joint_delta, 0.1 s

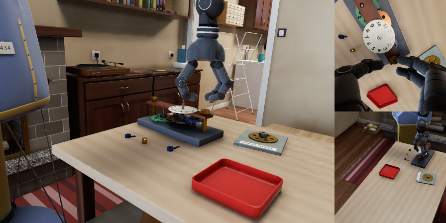R joints 120 21 -120 92 -71 28 133, 828 -88 123, -1 0 -100, 91 42 -1, 30, tips 0 -27 158, 15 26 160, -15 26 160. Torso joints 512. Camera 845 -822 278, -15 95 -26, 98 17 4

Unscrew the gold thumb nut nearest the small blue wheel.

R491495500486501492550499t500500500i500501500m500500500 T499
